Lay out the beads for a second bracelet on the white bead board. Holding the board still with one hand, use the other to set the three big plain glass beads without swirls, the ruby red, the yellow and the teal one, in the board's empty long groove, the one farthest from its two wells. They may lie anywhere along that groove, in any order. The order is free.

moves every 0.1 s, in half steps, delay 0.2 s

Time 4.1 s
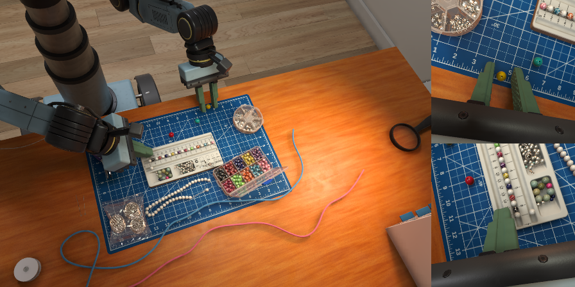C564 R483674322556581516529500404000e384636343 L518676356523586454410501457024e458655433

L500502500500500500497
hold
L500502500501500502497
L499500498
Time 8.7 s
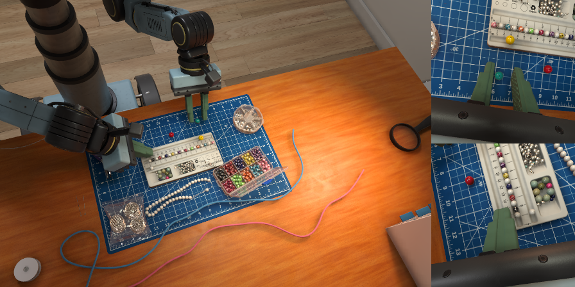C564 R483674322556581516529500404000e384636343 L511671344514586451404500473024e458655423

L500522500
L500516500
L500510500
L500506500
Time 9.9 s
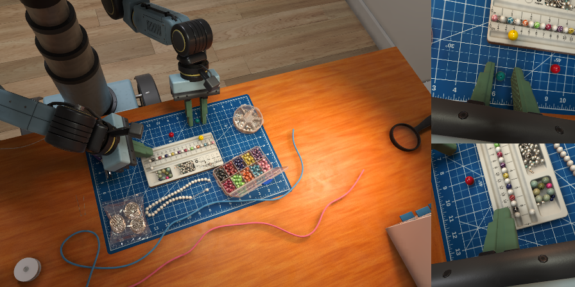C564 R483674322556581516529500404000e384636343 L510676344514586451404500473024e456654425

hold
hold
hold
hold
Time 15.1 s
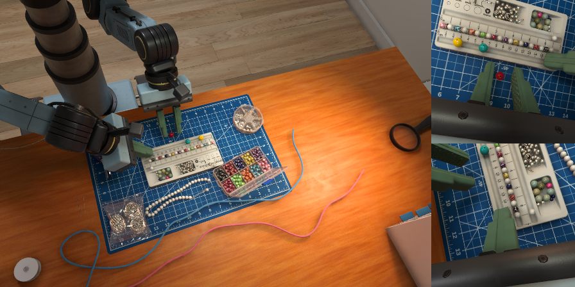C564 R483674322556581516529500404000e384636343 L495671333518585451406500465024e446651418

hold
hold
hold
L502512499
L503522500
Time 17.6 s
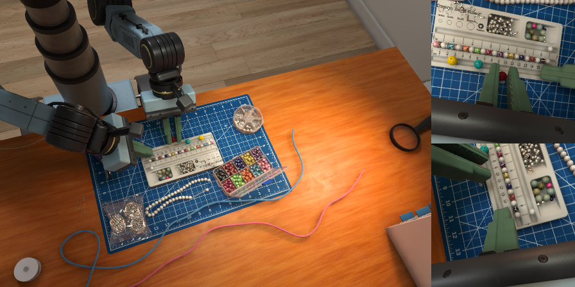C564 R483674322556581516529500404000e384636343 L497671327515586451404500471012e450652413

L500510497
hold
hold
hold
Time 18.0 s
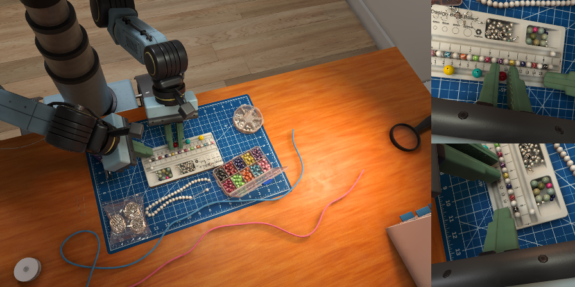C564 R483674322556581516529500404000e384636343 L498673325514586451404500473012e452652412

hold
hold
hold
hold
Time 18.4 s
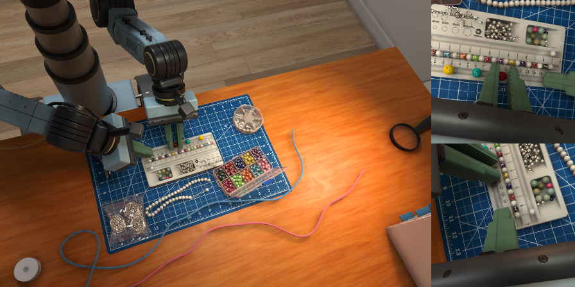C564 R483674322556581516529500404000e384636343 L498673325514586451404500473012e452652412

hold
hold
hold
hold
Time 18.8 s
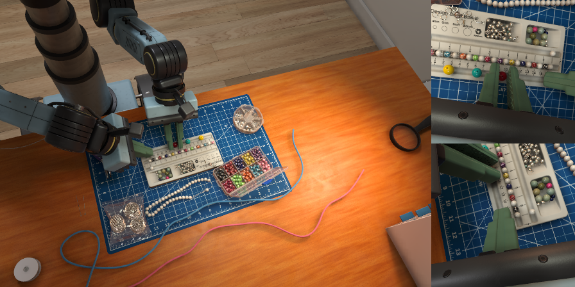C564 R483674322556581516529500404000e384636343 L498673325514586451404500473012e452652412

L502500499500500500512
hold
hold
hold
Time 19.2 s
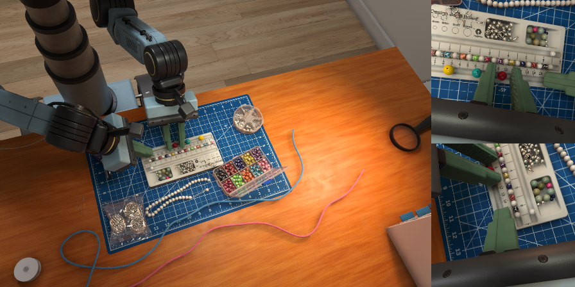C564 R483674322556581516529500404000e384636343 L498673325514586451404500473024e452652412

L500496500e507502505
L500486500
L500472506
L496456511
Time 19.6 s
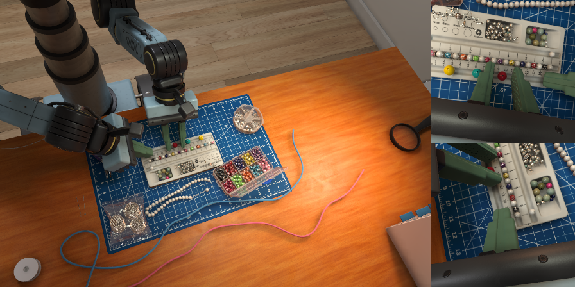C564 R483674322556581516529500404000e384636343 L498672325514586451404500473024e453652412

L493442522
L491434536
R498498501 L488436544e498502504
R497484500 L486450546
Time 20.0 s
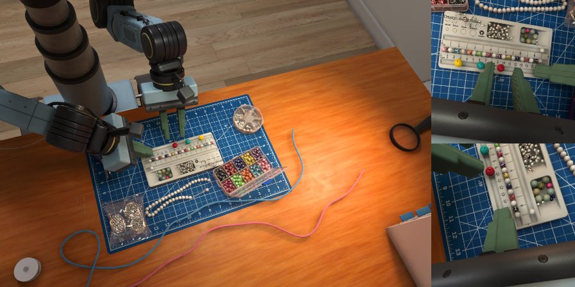C564 R483674322556581516529500404000e384636343 L497662329514586450404500473024e452651411

R496470498 L490466540
R495464497 L492478528
R496474498 L495488515
R499488498
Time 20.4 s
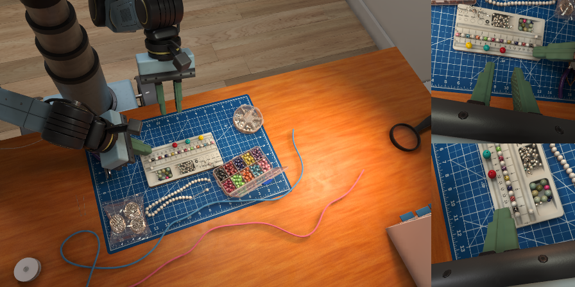C564 R482669321556582516528500404000e383636342 L494652339514586450404500473024e451652412

hold
hold
R500500500
hold
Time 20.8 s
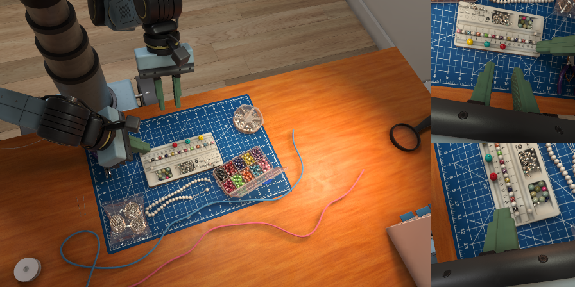C564 R481668321555582517529500404000e383635341 L494651340514586451404500473024e450652412

hold
hold
hold
R497490500500500500540
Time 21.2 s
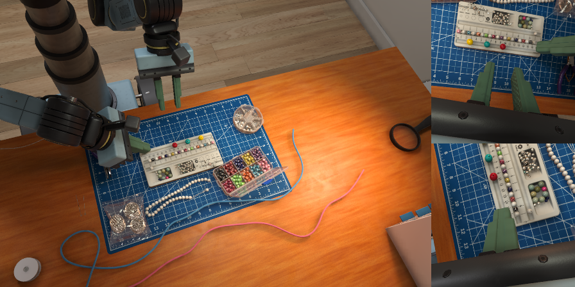C564 R481668321555582517529500404000e383635341 L494651340514586451404500473024e450652412

R490476498
R477460491
R461452488
R454452486
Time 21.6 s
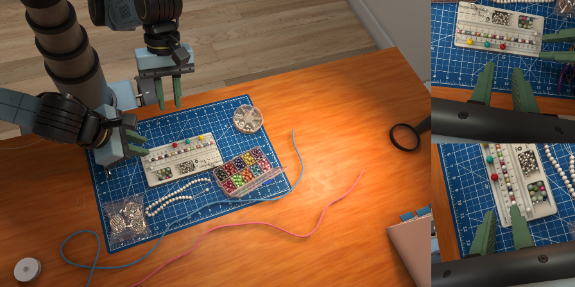C564 R480664321555582516528500404028e382635340 L494651340514586451404500473024e450652412

R454458486e470502489
R464470489
R476484494
R490492498
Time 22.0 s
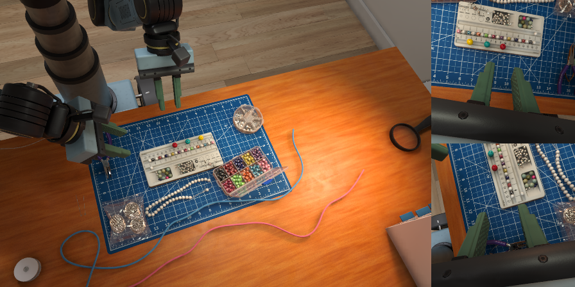C564 R470654318556581516528500404040e375635337 L494651340514586451404500473024e450652412

hold
hold
hold
hold
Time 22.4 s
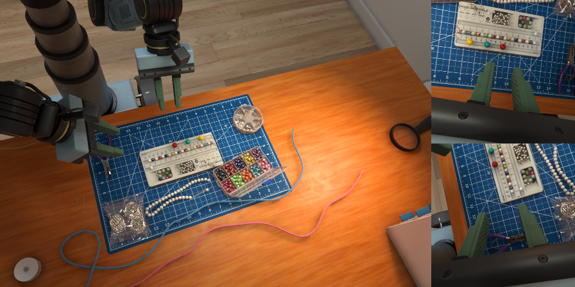C564 R468653317555582516529500404040e374635336 L494651340514586451404500473024e450652412

hold
hold
hold
hold
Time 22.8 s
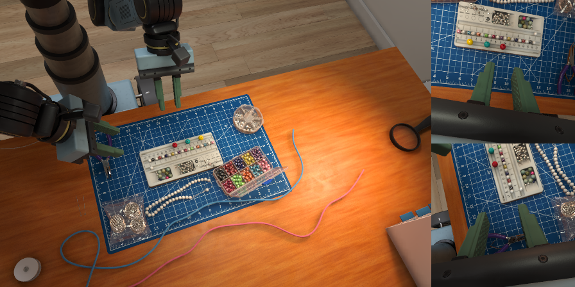C564 R468653317555582516529500404040e374635336 L494651340514586451404500473024e450652412

hold
hold
hold
hold
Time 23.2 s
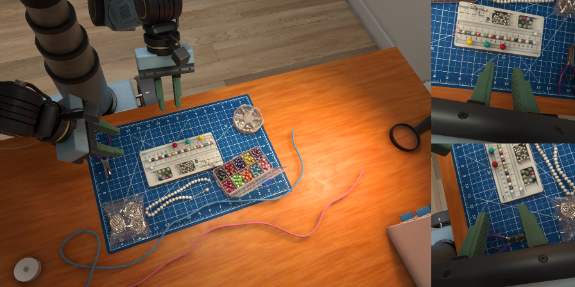C564 R468653317555582516529500404040e374635336 L494651340514586451404500473024e450652412

done
